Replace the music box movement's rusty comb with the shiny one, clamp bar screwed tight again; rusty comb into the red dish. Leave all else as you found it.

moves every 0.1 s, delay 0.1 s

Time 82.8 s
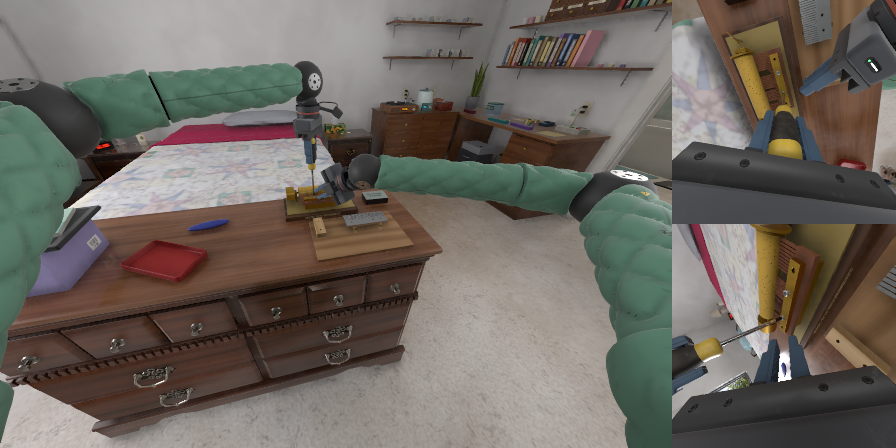C537 R485592416439558554544582462014e639560348 L481568426500600500485500401029e386522343 E494535

L499505499500446500500e503493499
L499505499500445500500e504492499
L499505499500445500500e504492499
L500505499500445501500e505491499
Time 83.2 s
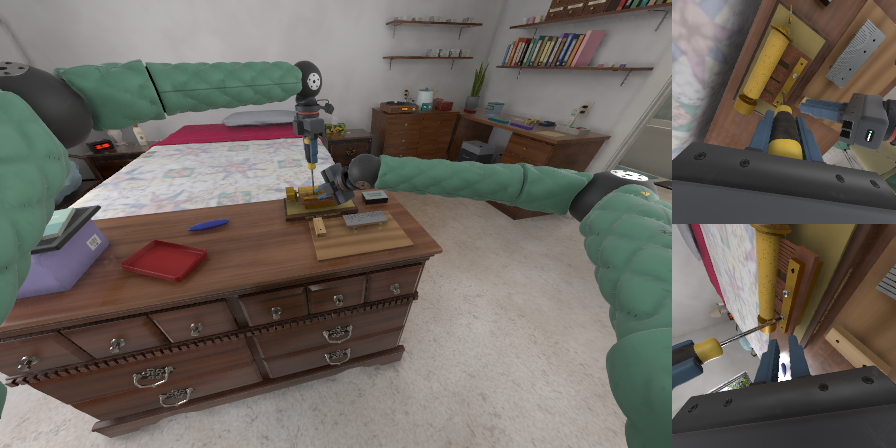C537 R485592416439558554544582462014e639560348 L481568426501600500562500421029e387517342 E494535

L500505499500445501500e506491499
L499505499500445500500e506491499
L499505499500444500500e506489498
L499505499500445500500e507490499
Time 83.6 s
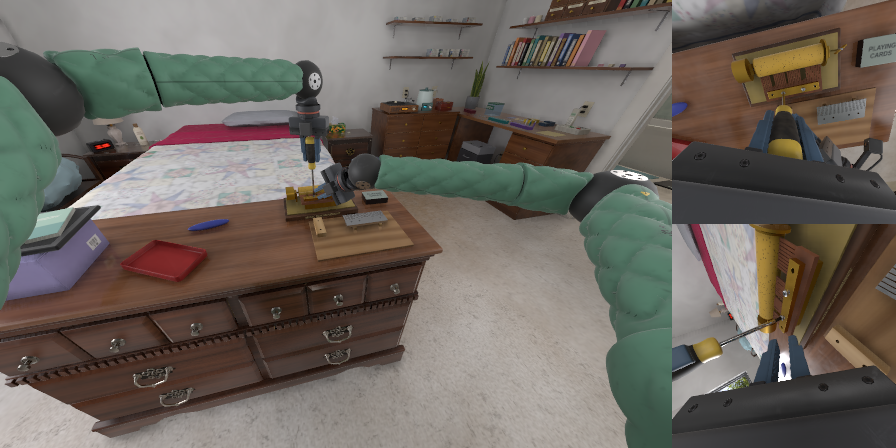C537 R485592416439558554544582462014e639559348 L481568427501600500600499491029e388512341 E494535

L499505499500446500500e507490499
L498505500499445500500e508489499
L498505500499444500500e509488499
L500505499500444501500e510488498
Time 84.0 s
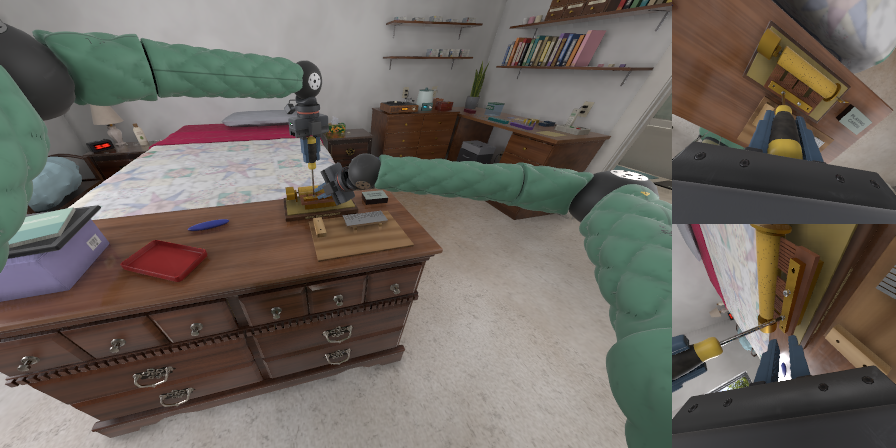C537 R485592416439558554544582462014e639560348 L481568427501600500576499565029e390506339 E494535

L499505498500444501500e511487498
L500505499500449501500e510488498
L498505500499467500500e507495500
L499505498500487500500
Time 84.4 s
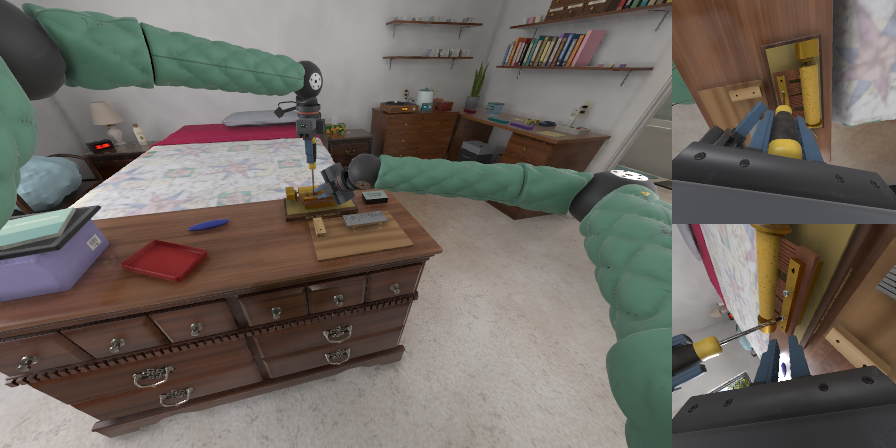C537 R485592416439558554544582462014e639560348 L481568427500600500511500599029e393499337 E494535

L499505498500497500500
hold
L499504499
L499500498500502500500
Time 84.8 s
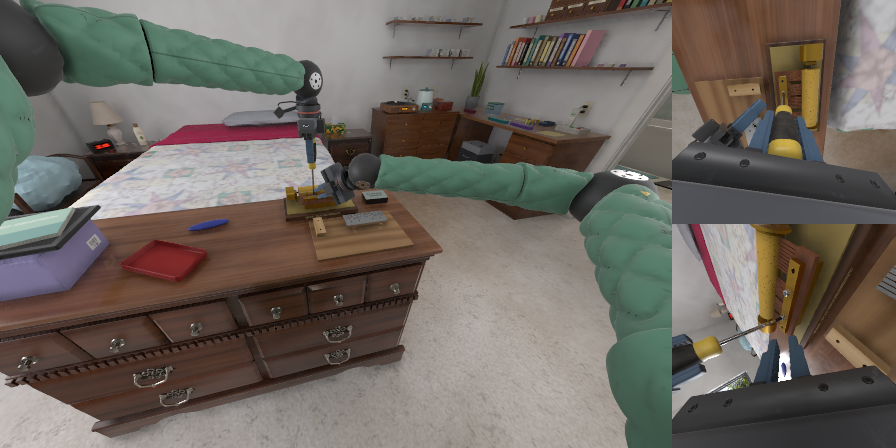C537 R485592416439558554544582462014e638559348 L481568427500600500506500600029e394498336 E494535

L499496498500505500500
hold
L499497500499505500500
L499499499500523500500
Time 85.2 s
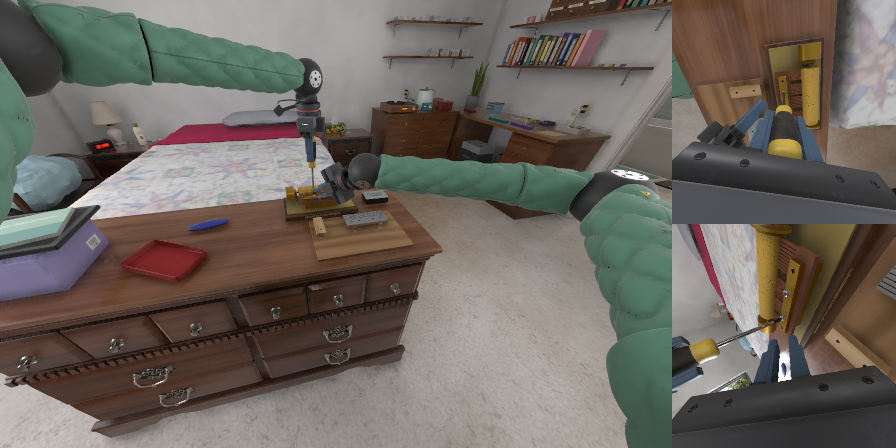C537 R485592416439558554544582462014e639559347 L481567427500600500512500599029e393498336 E494535

L500500499500542500500e496515507
L499500499500551500500
L500499499500553500500e496517507
L499501498500554500500
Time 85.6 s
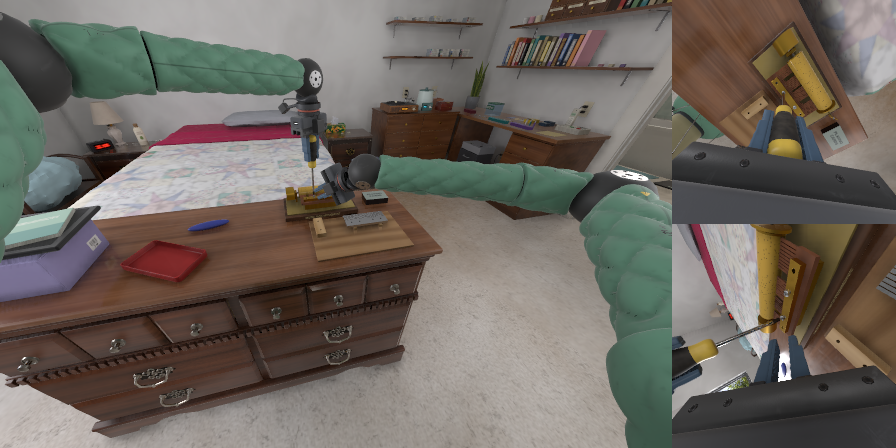C537 R485592416439558554544582462014e639560347 L481567427500600500567500574029e391503338 E494535

L500500498500554500500e497517506
L499500498500553500500
L500499499500553500500e498515505
L499500499500554500500
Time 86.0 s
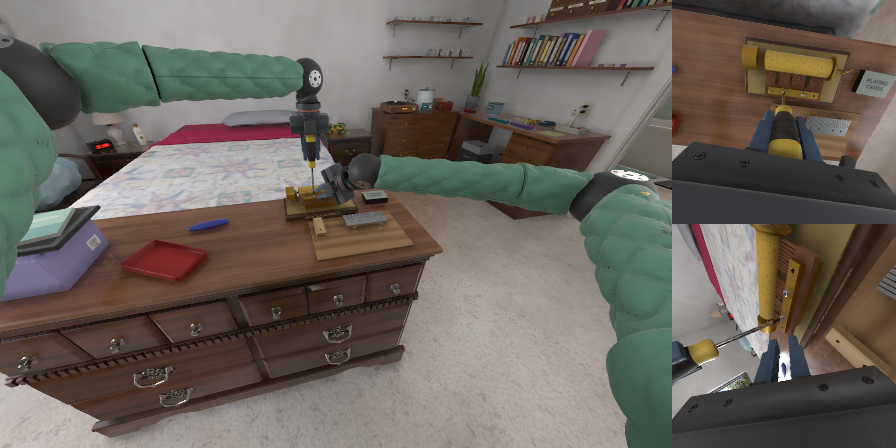C537 R485592415439558554544582462014e639559347 L481567426500600500600500504029e389510340 E494535

L499500499500554500500e498515505
L499500499500552500500
L499500498500553500500e500513505
L499501499500554500500
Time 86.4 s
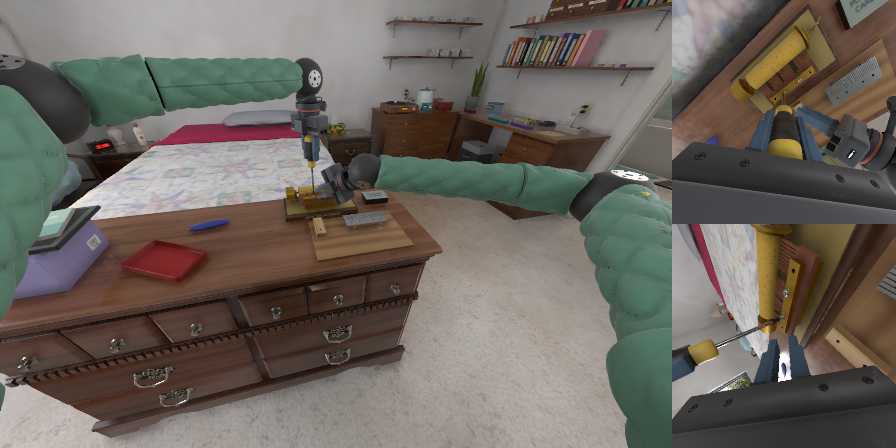C537 R485592415439558554544582462014e639559347 L481567426500600500572500430029e387515341 E494535

L499500499500553500500e500512504
L500501499500553500500
L500499498501554500500e500512504
L499500499500554500500
